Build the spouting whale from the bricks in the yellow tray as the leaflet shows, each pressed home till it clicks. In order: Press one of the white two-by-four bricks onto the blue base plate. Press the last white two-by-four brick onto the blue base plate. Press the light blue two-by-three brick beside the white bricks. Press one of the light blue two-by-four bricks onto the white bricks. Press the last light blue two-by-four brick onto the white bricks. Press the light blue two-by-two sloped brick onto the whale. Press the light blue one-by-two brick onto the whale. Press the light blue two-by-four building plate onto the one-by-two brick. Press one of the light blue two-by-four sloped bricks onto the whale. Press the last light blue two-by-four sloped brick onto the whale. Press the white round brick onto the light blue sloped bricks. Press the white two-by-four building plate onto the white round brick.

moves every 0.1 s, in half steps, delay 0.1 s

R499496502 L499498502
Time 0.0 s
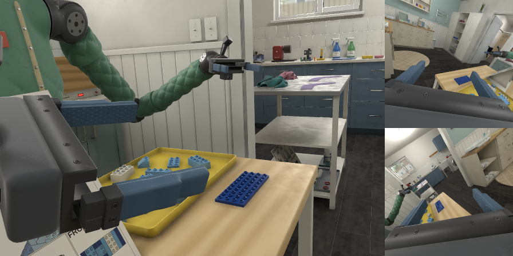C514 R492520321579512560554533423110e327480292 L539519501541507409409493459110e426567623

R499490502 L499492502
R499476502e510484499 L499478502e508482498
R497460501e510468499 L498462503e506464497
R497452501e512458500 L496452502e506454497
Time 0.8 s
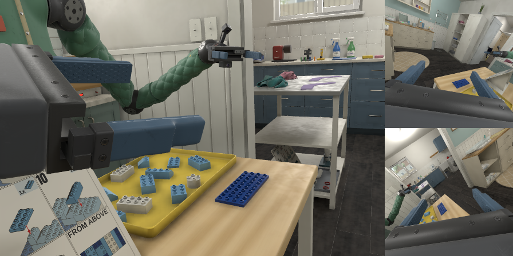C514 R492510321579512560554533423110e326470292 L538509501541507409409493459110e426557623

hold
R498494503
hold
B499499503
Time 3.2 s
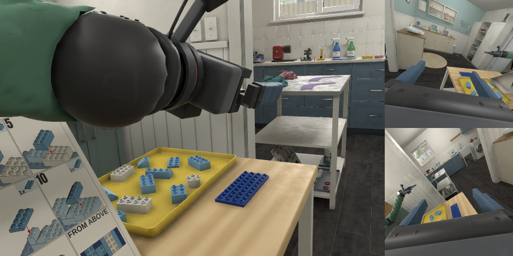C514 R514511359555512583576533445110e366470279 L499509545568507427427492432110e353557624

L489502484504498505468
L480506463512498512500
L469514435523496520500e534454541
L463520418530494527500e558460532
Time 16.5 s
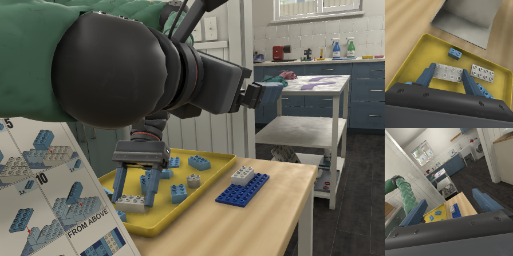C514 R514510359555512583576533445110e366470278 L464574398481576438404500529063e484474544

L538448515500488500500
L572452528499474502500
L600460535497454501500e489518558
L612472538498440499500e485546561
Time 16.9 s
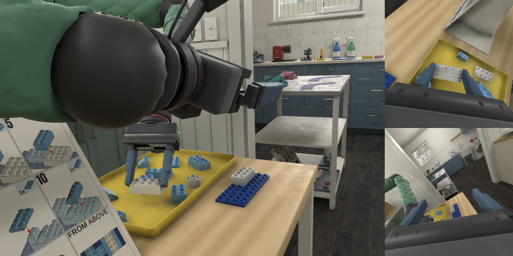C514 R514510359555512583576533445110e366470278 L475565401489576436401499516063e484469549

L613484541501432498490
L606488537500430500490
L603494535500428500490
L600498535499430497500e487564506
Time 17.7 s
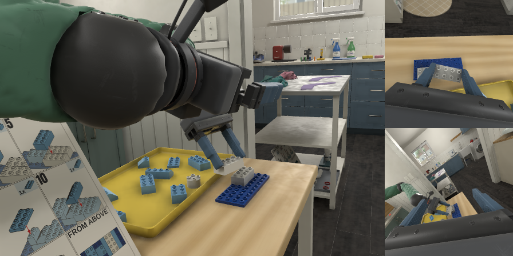C514 R514511359555512583576533444110e366470278 L520562416546576455430499428062e478491564

L565518524501464498500e507508465
L538518515501480498500
L516512509501490498500
hold
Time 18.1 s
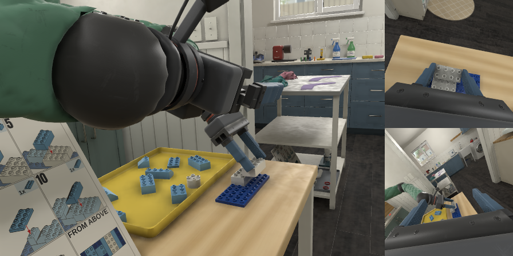C514 R514511359555512583576533445110e366470278 L532567421555576466448500415062e478493560

hold
hold
hold
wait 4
L503508499501500505500
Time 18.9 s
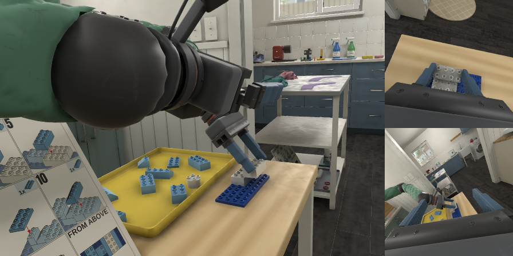C514 R514511359555512583576533445110e366470278 L532567421556576467449500414062e478494560

L505518499501500510500
L503518499502500508500
L498514503
L495506504
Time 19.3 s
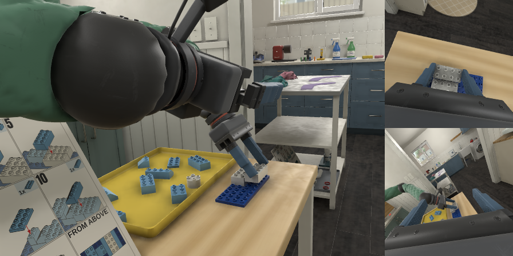C514 R514511359555512583576533445110e366470278 L533570420552579468449499414062e478494558

L495504504
L498500503
L499504502
L499512502
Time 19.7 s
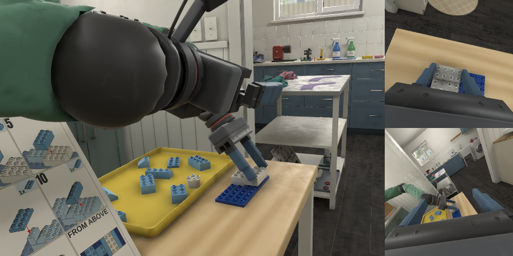C514 R514510359555512583576533445110e366470278 L533572421552579468449499414062e478495558

L499522502501500503500e502510480
L499534502501500505500
L499542502503500506500
hold
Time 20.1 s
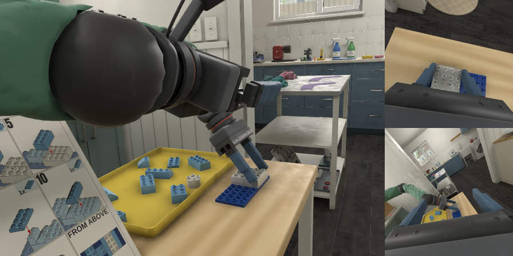C514 R513510359555512583576533445110e366470278 L533573420552579468449499414063e478495557

L498538503
hold
hold
L498520503501500503500
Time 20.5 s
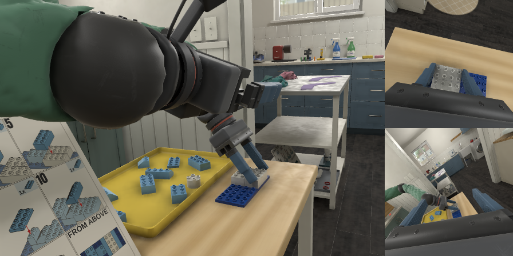C514 R514510359555512583576533445110e367470279 L533573420552579468449499414062e478496557

L498504503500500500514
L498500503498500499500
hold
hold
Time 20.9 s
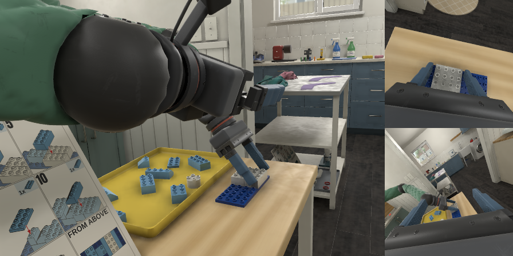C514 R514511359555512583576533445110e366470279 L533574420552579468449499414076e478496558

L495488501
L495478501
L493464500500502500500e507482488
L469454493500510500500e506474497
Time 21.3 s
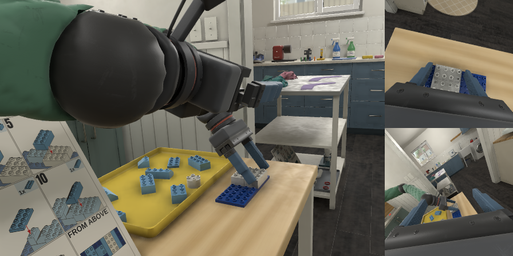C514 R514510359555512583576533444110e365470278 L533572420552579467449499414076e478496558

L442454484500520500467e505476503
L416468476499536497500e503480506
L407478473498552496500e502478513
L407488473498560496500e502476513
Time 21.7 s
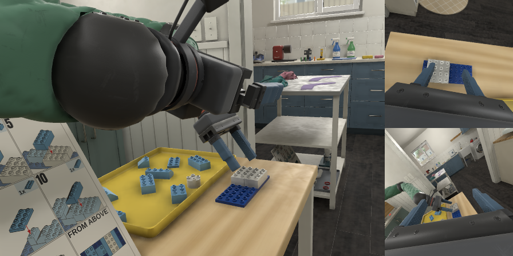C514 R514511359555512583576533445110e366470278 L522564417548578460437499423055e479490561

L408496476497562498500e504472505
L410500475497560498500e508466495
L412504476497560498500e511460485
L415508478496552500500e512462475
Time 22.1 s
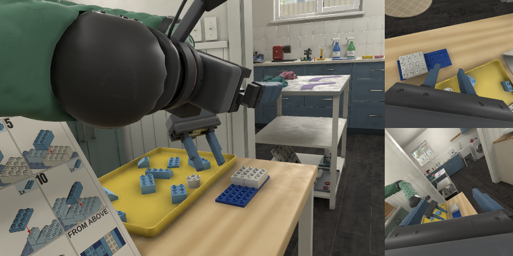C514 R514510359555512583576533445110e366470278 L504563412528577442410500456043e479484564

L425510481497542501500e513466470
L444512485497530501500
L461514491500520500500
L480510498500510500500
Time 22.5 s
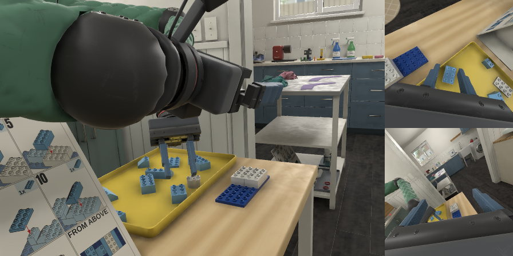C514 R514510359555512583576533445110e366470278 L489565407510575435401500485043e481478561

hold
hold
hold
hold
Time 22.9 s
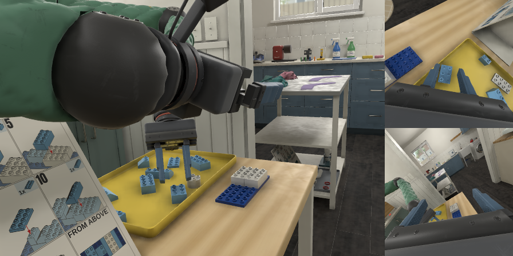C514 R514510359555512583576533445110e366470278 L487567407507575434401500489043e481477560

hold
L496498502
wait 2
L496496502
hold
L497498501
L501506503
L502518504500498500500
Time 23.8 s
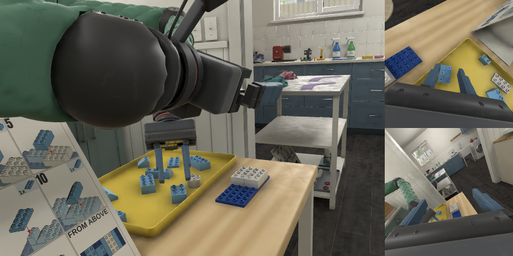C514 R514510359555512583576533445110e366470278 L486567406507575434401500489043e481477560

L501530505
L498536503
L498526503e502514480
L499512502500500500460
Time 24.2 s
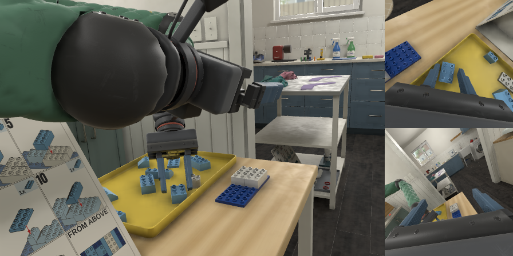C514 R514511359555512583576533445110e366470278 L487574407507575435401500489043e481482560

L497502501500500500460
L496500502500500500465
L496498502
L496496502
L497482501
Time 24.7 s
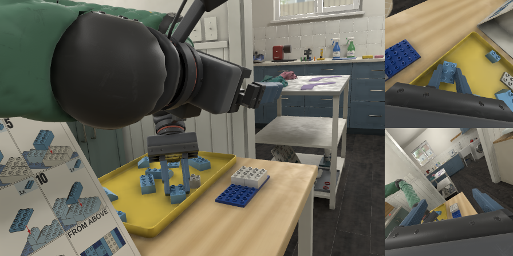C514 R514510359555512583576533445110e366470278 L487575407507575435401500489030e481482559

L502464501498502499500
L519448504500508500500
L537446508500514500500
L548456505500522500500e510436478
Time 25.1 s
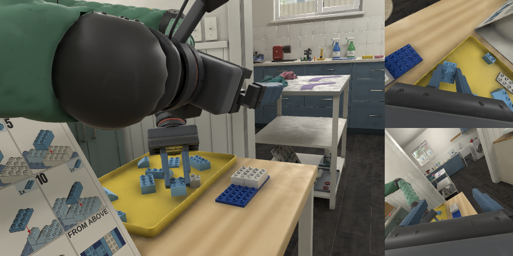C514 R514511359555512583576533445110e366470278 L489569407506575434400500491030e481477559

L546474504500526500500e502494492
L544484505500528500500e494554506
L544488508500530500500e488600509
L558490508498538499500e483626497
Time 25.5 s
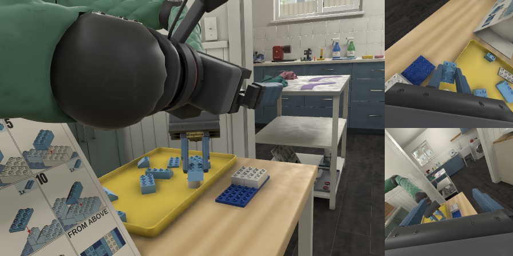C514 R514511359555512583576533445110e366470278 L499563408495576435400500508030e482472559

L567496509498546499500e487616471
L568506510497548501500e494584450
L561512506498542499500e501554436
L544518505499530497500
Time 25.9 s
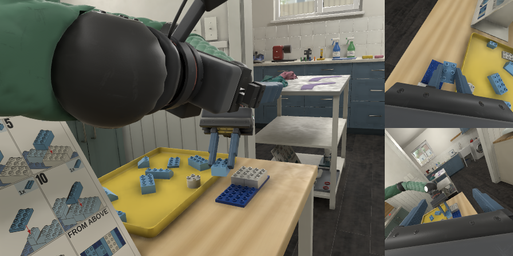C514 R514510359555512583576533444110e366470278 L512563409475575439407500538030e479491557

L525518505501518498500
L510514506
L502504504500502500500
L499498502
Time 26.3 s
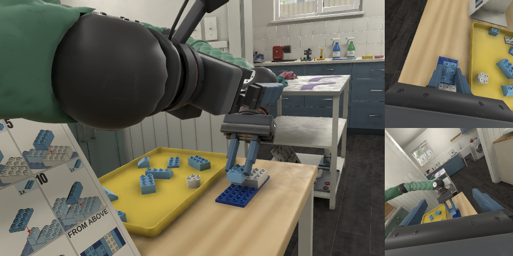C514 R514511359555512583576533445110e366470278 L519567410466575443414500551030e479496551

hold
hold
hold
hold
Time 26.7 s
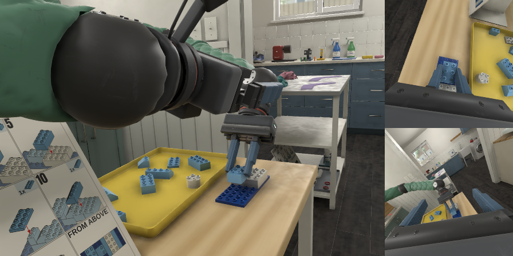C514 R514511359555512583576533445110e366470278 L519567410466575443414500551030e479496550

L501496503
hold
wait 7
L498512503
L498526503
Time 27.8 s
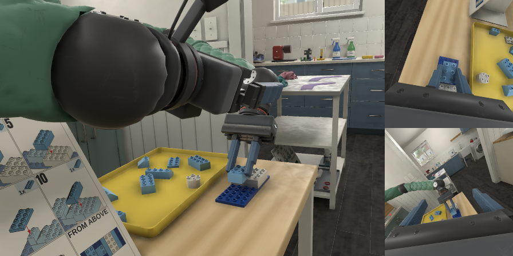C514 R514510359555512583576533445110e366470278 L519567410466575443414500551030e479496550

L498528503
L500516504
L500506504
L500502504
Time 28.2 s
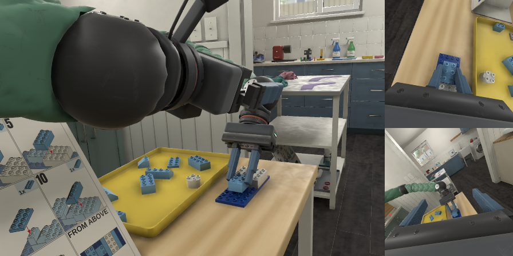C514 R514511359555512583576533445110e366470278 L519572410466575443414500552030e479499550

L498500503
L499502502
L499510502501500498500
L499520502
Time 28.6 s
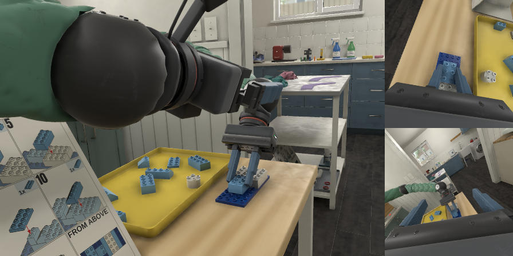C514 R514510359555512583576533445110e365470278 L520573410466575443414500551030e478500550

L496528502504500498500
L496532502505500496500
L496532502
hold
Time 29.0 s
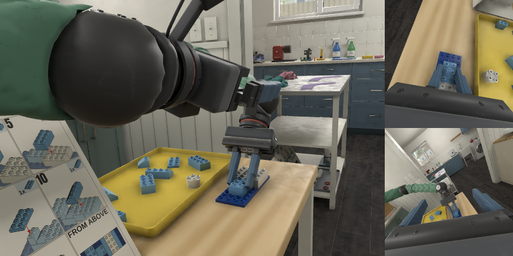C514 R513510359555512583576533445110e366470278 L520574410466575443414500551030e478501549

hold
L496516502503500499500
L496502502500500500514
L496500502
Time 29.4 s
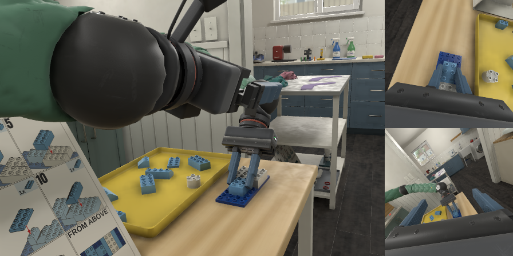C514 R514511359555512583576533445110e366470279 L520574410467575443414501551030e478501549

hold
hold
L495492501
L495478501
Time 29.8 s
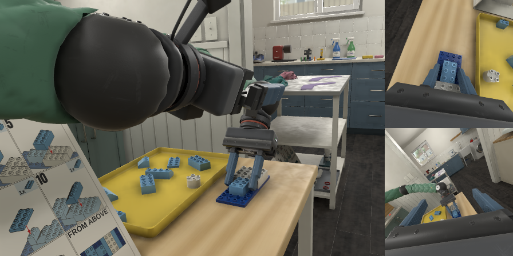C514 R514511359555512583576533444110e366470278 L520575410466575443414500551044e478501549

L494462503
L473454510500496500500e505478512
L447454515500488500500e501470538
L418462521500472500500
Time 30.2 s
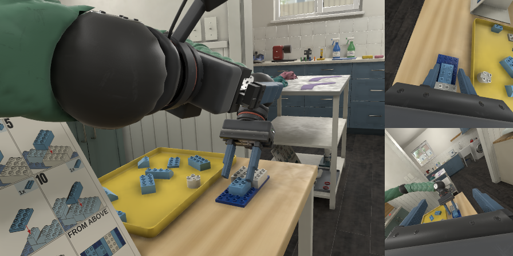C514 R514510359555512583576533445110e366470278 L517569411467576443414500551044e479497552

L401474526500460500500
L404484525502458501500
L415492522502458501500
L421498521502460501500
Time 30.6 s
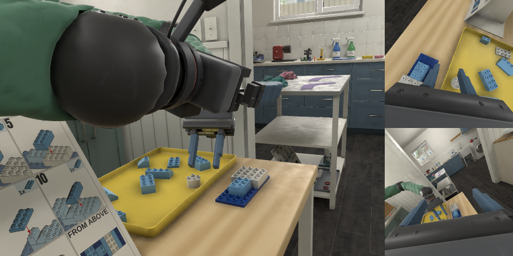C514 R514510359555512583576533444110e365470278 L499563415482576437404500528044e477487568

L421500521502462501500e489506531
L420502522502462501500e474566536
L420506522500464500500e465596535
L425506521500468500500e466592526
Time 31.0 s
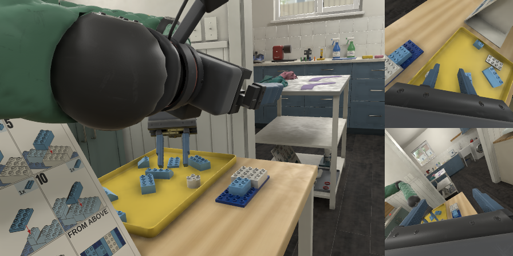C514 R514511359555512583576533445110e366470278 L483564419500577436400500500044e475487576

L436510518500474500500e473572514
L456514511500484500500e484548504
L474512505500490500500e492528498
L489506503500496500500
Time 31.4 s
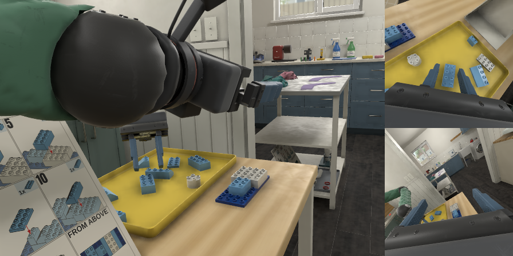C514 R514510359555512583576533445110e366470278 L470566423512577437402500481044e468502581

hold
hold
hold
hold
L498508503
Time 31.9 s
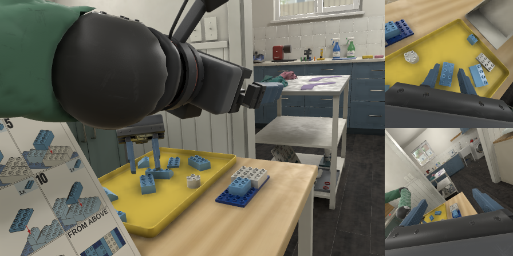C514 R514510359555512583576533445110e366470278 L469567423513577437402500480044e468503581

L498518503
L498530503
L497534501
L499528502
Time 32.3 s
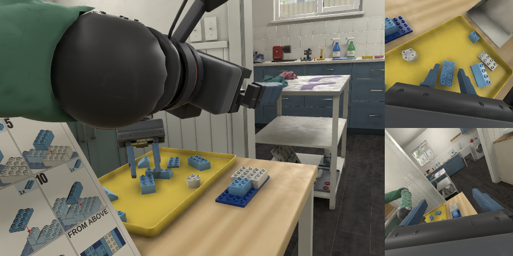C514 R514510359555512583576533445110e366470278 L469570423513577437402500480044e467506581

L499514502500500500460
L499502502500500500460
L497498501500500500460
L497498501498500499469
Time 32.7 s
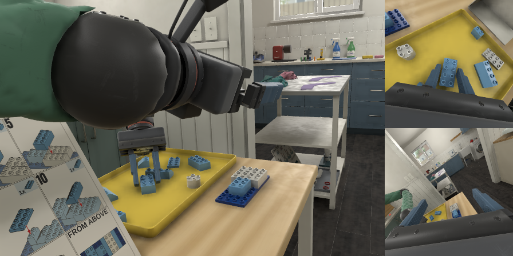C514 R514510359555512583576533445110e366470278 L469575423513577437402500480031e466508581

L498494503
L498480503e509484493
L503464502500498500500
L526452499500494500500
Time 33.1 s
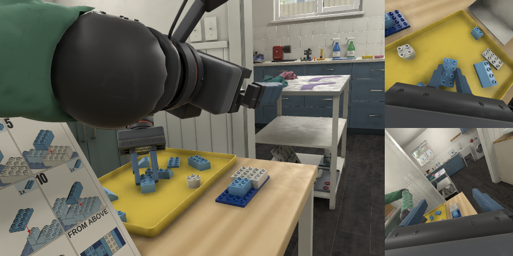C514 R514510359555512583576533445110e366470278 L469573423513576437402500480030e466507581

L558450497500486500500
L594456495500470500500e515484479
L615468494500454500500e513502466
L624480494500444500500e510520459
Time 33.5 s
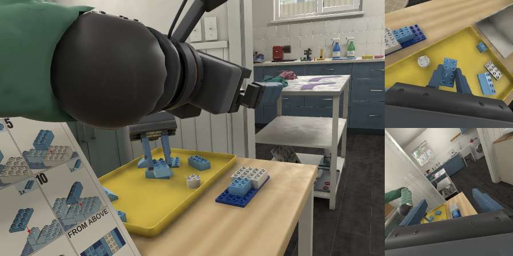C514 R514510359555512583576533444110e366470278 L480564422520577439405500469030e468503580

L623488496501440498500e509530450
L623496496501438498500e509534441
L619500496499442497500e511532434
L604508496499452497500e511526437
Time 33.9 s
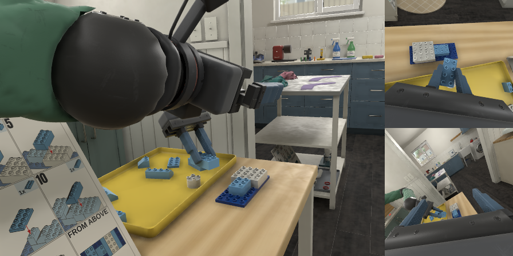C514 R514510359555512583576533445110e366470278 L507562420542577452426500433030e470507572

L587514498499462497500e508522442
L557516501501476498500
L532518500500486500500
L512512503
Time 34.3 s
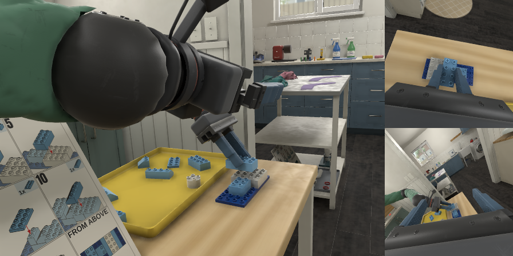C514 R514511359555512583576533445110e366470278 L526565419554577466447500415030e472512561

hold
hold
hold
hold
hold
